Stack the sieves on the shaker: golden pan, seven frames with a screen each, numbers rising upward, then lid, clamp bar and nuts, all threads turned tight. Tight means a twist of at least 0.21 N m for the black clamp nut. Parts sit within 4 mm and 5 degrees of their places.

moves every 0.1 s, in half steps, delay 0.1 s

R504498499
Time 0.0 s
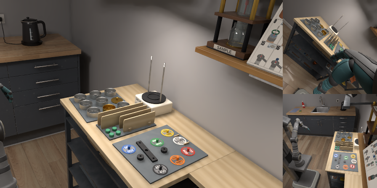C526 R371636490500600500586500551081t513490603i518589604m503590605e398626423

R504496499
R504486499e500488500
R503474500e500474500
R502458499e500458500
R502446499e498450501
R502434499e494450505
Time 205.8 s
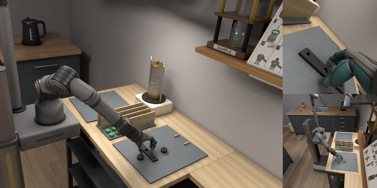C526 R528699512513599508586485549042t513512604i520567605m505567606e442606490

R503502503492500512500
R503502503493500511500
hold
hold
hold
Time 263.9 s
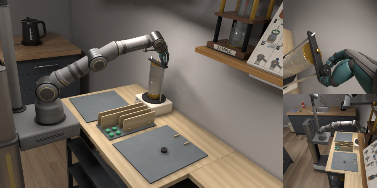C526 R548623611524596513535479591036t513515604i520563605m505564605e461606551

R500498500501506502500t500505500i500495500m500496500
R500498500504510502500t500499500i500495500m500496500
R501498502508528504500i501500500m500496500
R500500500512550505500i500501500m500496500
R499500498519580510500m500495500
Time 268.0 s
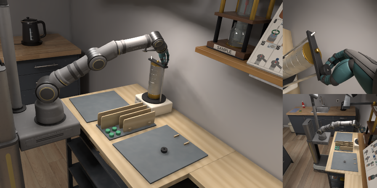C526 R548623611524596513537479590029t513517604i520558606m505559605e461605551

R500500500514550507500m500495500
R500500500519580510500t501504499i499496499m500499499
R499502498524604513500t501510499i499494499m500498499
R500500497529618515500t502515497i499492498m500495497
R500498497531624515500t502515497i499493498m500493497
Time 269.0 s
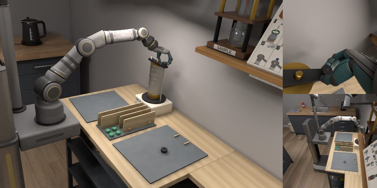C526 R549623611523596513595481475026t512517604i521555606m505556605e445597568

hold
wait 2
R497496500
hold
Rt501507499i499496499m500497499
R497496500500496500500t500499500i500499500m500499500
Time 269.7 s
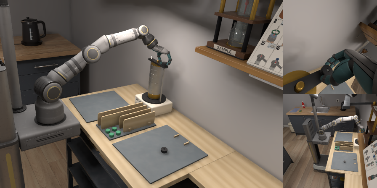C526 R549623610524596513588484455025t512518604i521555606m505556605e451607572

R497496500497486497500i500501500m500501500
R500496500493468495500t500498500i500501500m500501500
R500498500485440492500t500498500i500502500m500502500
R499500498477408488500t500497500i500503500m500502500
R499502498470384486500t500496500i500508500m500505500
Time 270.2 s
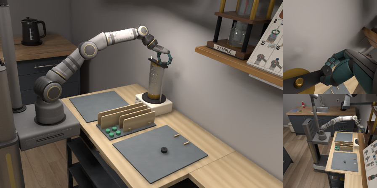C526 R549623611524596513593481470030t512516605i521557606m505559605e446600570

R499502498467372483500t501498500i499506499
R500500500466368482500t501500500
R501496502468366480500t501502500
R503492500472374482500m500501500
R503492497477388485500t500501500
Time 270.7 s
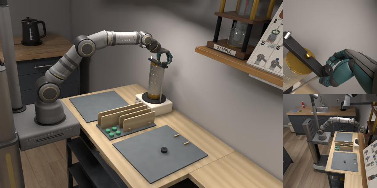C526 R548624611523597511579475557038t513513605i520564605m505564605e449592554

R503494495485418489500
R502498493492452494500
hold
hold
hold
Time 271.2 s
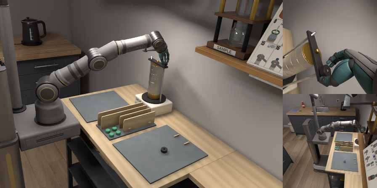C526 R548623611525596513535479591038t513514605i520564605m505564605e461605551

hold
Rt500503500i500498500m500497500
R502500499501504502500t500505500i500496500m500495500
R500500497501506502500t500505500i500496500m500495500
R500498500504512502500t500500499i500496500m500495500
R500498500508528504500t500499500i500496500m500495500
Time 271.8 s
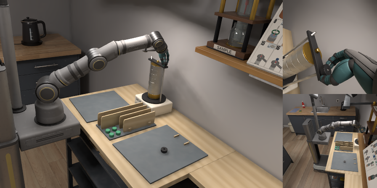C526 R548623611524596513537479591030t513517605i520560605m505559605e461605551

R498498501514550507500i500496500m500495500
R499500498519580510500i500496500m500494499
R499500498524604513500t500503500i500501500m500498499
R499500496529618515500t501509498i500499499m500496498
R500498494531624515500t501514497i499496499m500493497
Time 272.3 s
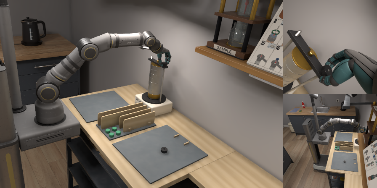C526 R548623611523597512576474560029t512516605i520557605m506557606e451594551

R500494494533628514500t501513498i499494499m499491497
R500492497532628513500t501511498m499490496
R500490497527616511500
R500492500522598508500m500491497
R497494500515564506500t502511498i499496499m500493498
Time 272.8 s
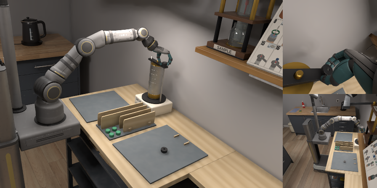C526 R549623610523596513595481476026t511517604i520556605m505556605e445597568

Rt506514498i499495499
Rt509514498
R498498501
Rt506512497i499494498
hold
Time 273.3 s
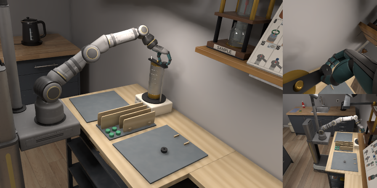C526 R548623610524596513588484455025t511518605i520557606m505555605e450606572

hold
Rt502506499i500497499m500497499
R500496503499492498500t500500501i500500501m500500501
R500496503495476497500t500499500i500501500m500501500
R500498503490456495500t500499500i500502500m500502500
R500500500482424491500t500498500i500502500m500502499
R500502500474394488500t500497500i500503500m500502499
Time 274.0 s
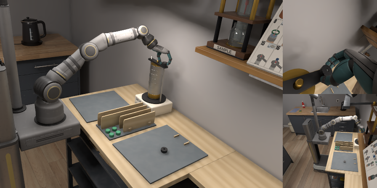C526 R549623610524596513592482465029t511516605i520559605m505558606e447601571

R499502498469376485500t501496500i500505500m500507499
R498500501468368480500t501498500m500506500
R500498500468366480500t501500500m500504500
R501494502470368480500t501501500
R504492499475380482500
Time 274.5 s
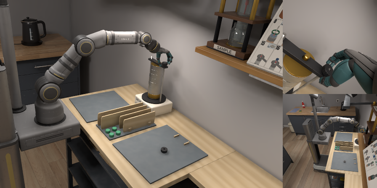C526 R548624611523597511584475548039t512513605i520564606m505564605e447591555

R503492497480400486500
R502496493488434492500t500501500
hold
hold
hold
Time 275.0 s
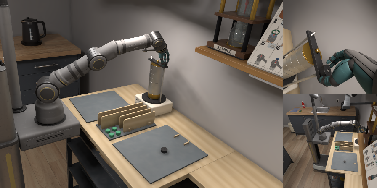C526 R548623611524596512536479591038t513514605i520564606m505564605e461605551

hold
hold
R502498499500502500500t500505500i500495500m500495500
R502498499502504499500
R500498500503506500500t500505500i500494500m500495500
R500498500504510502500t500500499i500494500m500495500
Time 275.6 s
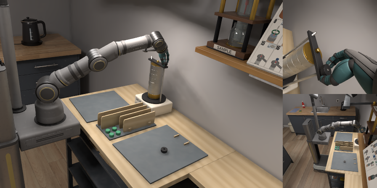C526 R548623611524596513535479591031t513517605i520561606m505561605e461606551

R501498502507528505500i500494500m500495500
R501500502511550507500i500500499m500495500
R500500500519580510500t501502500i500498499m501500500
R499500498524604513500t501508499i500496499m500499499
R499500498531620515500t502514498i499493499m500496498
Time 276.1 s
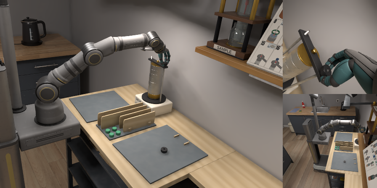C526 R549623611524596512558476578029t512515604i520557605m505556606e455597550

R500498497533626514500t502515497i499492498m499493497
R502494496533628514500
R500492497532626513500m500492497
R502492499527616511500i498492498m500493498
R500492500522598508500
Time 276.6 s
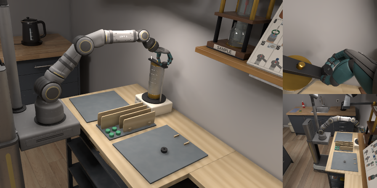C526 R549624611522597513598478500025t512518604i521556605m505557605e444594564

R498494501515564506500
hold
hold
Rt504514497
hold
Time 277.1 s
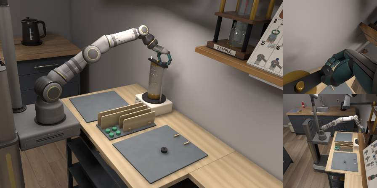C526 R549623611524596513588484456025t511518604i520555605m505556605e451607572

hold
Rt502507499i500496499m500497499
R499496498499494498500t499500500i500499500m500499500
R499496498495478497500t500499500i500501500m500501500
R499496498489456493500t500498500i499502500m500501500
R499498498481424490500t500498500i500502500m500502500
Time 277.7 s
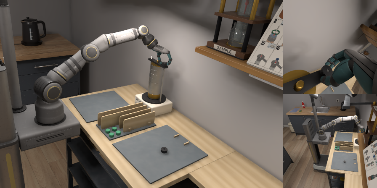C526 R549623611524596513591482462028t511516604i520557606m505558606e450605572

R499502498474396488500t500497500i500503500m500503500
R499504498469376485500t501496500i500507500m500506500
R500502500467368483500t501498500
R500498500468366480500t501501500
R503494500470368480500t501502500
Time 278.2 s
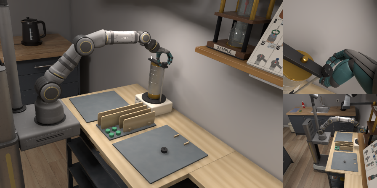C526 R548624611522597511588475540039t512513604i520564606m505564606e445591559

R503490497475380482500m501500500
R505492496481400487500
R502496493488436492500
hold
R500500494499488498500
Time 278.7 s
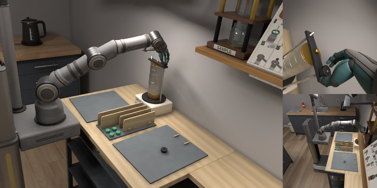C526 R549623611524596512537479590038t513514604i520565606m506564606e460604551

hold
hold
hold
R500500500501502502500t500505500i500494500m500494500
R499500498501504502500
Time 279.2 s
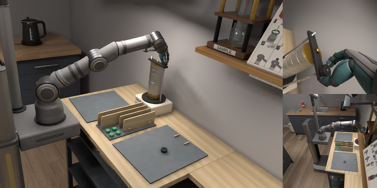C526 R549623611524596513534479592037t513514604i520564606m506564606e462606552

R499500498501506502500i500494499m500494499
R499500498501512502500t500499500i500493500m500494500
R500500500507528505500i500494500m500499500
R500500500511550507500t501505499i500498499m500498499
R499500498519580510500t501512498i499498498m500497498
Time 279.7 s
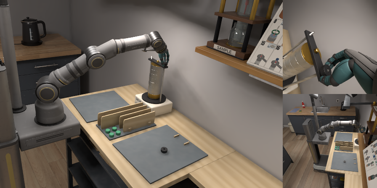C526 R548623611524596513544478587029t512515604i520556606m506557606e460602550

R500500497524604513500t502514497i499497498m499496498
R500500497531620515500t502511498i499497499
R502498499533626514500t503510498i499495499m500495498
R502496499533628514500t503511498i499493499m500494498
R502494499532626513500
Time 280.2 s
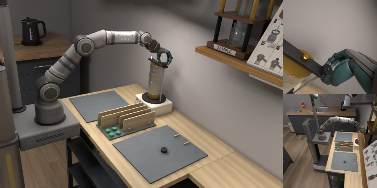C526 R548624610522597513593475528026t512519604i520558605m505558605e446591557

R503494500527616511500t502511498
R501494502522598508500t501512498
R500496500514564504500m500496499
hold
Rt504514497
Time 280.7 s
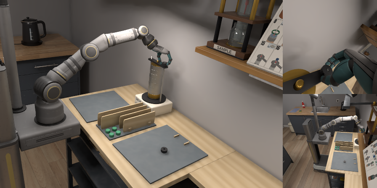C526 R549623610524596513589483458026t511518604i520556605m505556604e449604571

hold
hold
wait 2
R500496500
hold
hold
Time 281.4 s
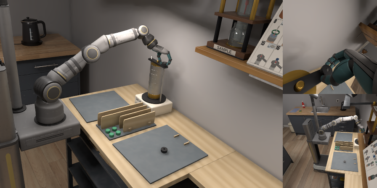C526 R549623610524596512588484456026t512518604i520556605m505556605e450606572

hold
Rt503510498i499496499m500497499
R500496500500494500500t501503500i500499500m500499500
R500496500496478498500t500499500i500501500m500501500
R500496500490456495500t500499500i500501500m500501500
R499500498481424490500t500499500i500502500m500502500
R499502498474396488500t500498500i500503500m500502500
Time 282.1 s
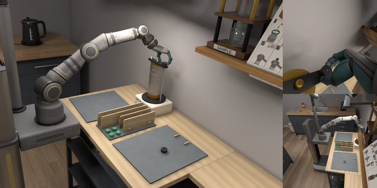C526 R549623611524596513592482466029t512516605i520558606m505558605e448602571

R497504497470376483500t500496500i500504500m500504500
R499502498469368482500
R500498500468366480500t500499500i500504500m500503500
R503494500468368480500t501501500m500502500
R504492499475382482500
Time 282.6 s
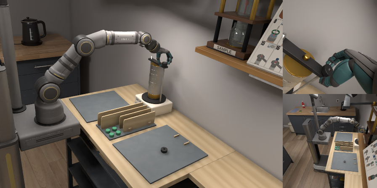C526 R548624611523597512584474548037t512513605i520562606m505562605e447591555

R505492496481402487500
R502496493488436492500
R502500493495466497500t500501500
R500502494
hold
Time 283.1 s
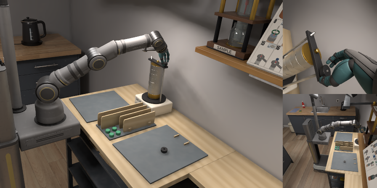C526 R549623611525596513536479591037t513514605i520564606m505564605e461605551

hold
hold
hold
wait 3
R499502498500502500500t500505500i500494500m500495500
R499502498500504500500
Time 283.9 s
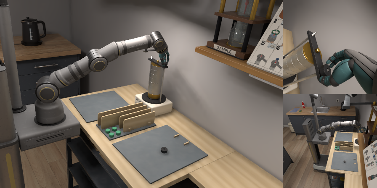C526 R549623611524596513535479591037t513514605i520564606m505563605e462606551

R499500498501506502500t500505500i500494500
R500500500503510500500t500500499i500494500m500495500
R501498502507528505500t500499500i500499500
R500500500511550507500t500504499i499498499m501500500
R500500500519580510500t501510498i499496498m500499499
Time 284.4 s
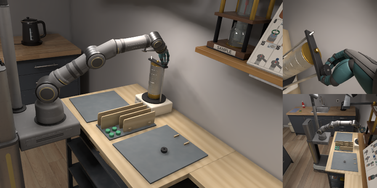C526 R549623611524596513544478587029t512516604i521558606m505557605e459602550

R499500498526604512500t502516497i499494498m500497498
R499500498531620515500t503516497i499493499m500495498
R499498498534626516500t504514497
R502496499533628514500i499492498
R503494500532626513500
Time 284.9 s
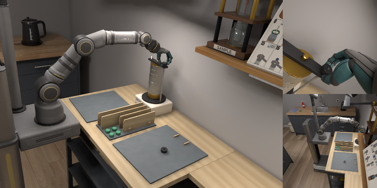C526 R548624610522597513593475527026t511520604i520558606m506558605e446591557

R501494502527616511500i499491497m499494498
R501494502522596508500
R500496503514564504500
Rt505514497i499493498m500497499
R498496501503512500500
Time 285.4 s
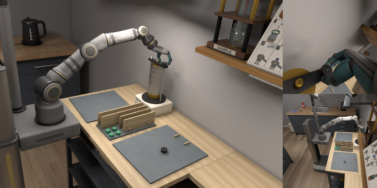C526 R549623610524596513589483458025t510518604i520556605m505556604e448603571

hold
Rt506515497i499494499
hold
Rt503508499i499497499m500498500
R501498502500496500500t499500500i500499500m500499500
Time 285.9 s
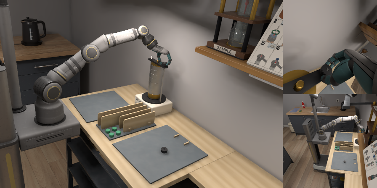C526 R548623610524596513588484455026t511519604i520557605m505557604e450605572

R501498502496486498500t499499500i500501500m500501500
R500498500492468496500t500498500i500501500m500502500
R500498500485440492500t500498500i500502500m500503500
R499500498478408490500t501498500i500503500m500503500
R499502498473384486500t500497500i500503500m500503500
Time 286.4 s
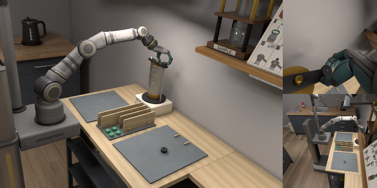C526 R549623611524596513595479476031t510515604i520559605m505559605e446600570

R498502501469372485500t500498500i500503500
R500498500468368480500t501500500i500503500m500502500
R501496502468366480500t502501500m500502500
R502492499470374480500
R503492497476388484500m500502501
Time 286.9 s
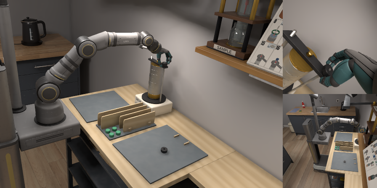C526 R548624611523597511573475564036t511514604i520563606m505563605e449592553

R503494495485418489500
R502498493492452494500
hold
hold
hold
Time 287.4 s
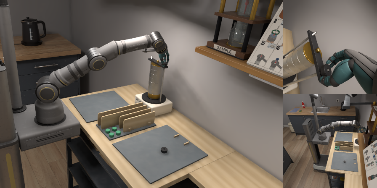C526 R548623611525596513535479591037t512514604i520564606m505564606e461605551

hold
R500500500501502502500t500503500i500496500m500497500
R500498500501504502500t500505500i500494500m500494500
R502498499501506502500t500505500i500494500
R503498500501510502500t500505500i500494500m500494500
R501498502507528505500t500499500i500499500m500494500
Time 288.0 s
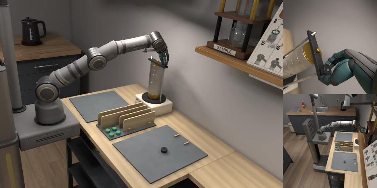C526 R548623611524596513537479591029t512518605i520559606m505559606e461604551

R501500502514550507500m500494500
R500500500519580510500t501505499i499497499m500499499
R499502498524604513500t502513498i499494499m500498498
R499500498529620515500t503518496i499492498m500495497
R500496497533626514500
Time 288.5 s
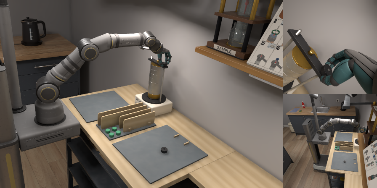C526 R548624611523597512575475561026t511518604i520556606m505557605e452594551

R502494499534628513500i499492498m500493498
R502492499533626511500t503514497
R502492499527616511500
R500492500523598509500t504514497
R498494501515564506500
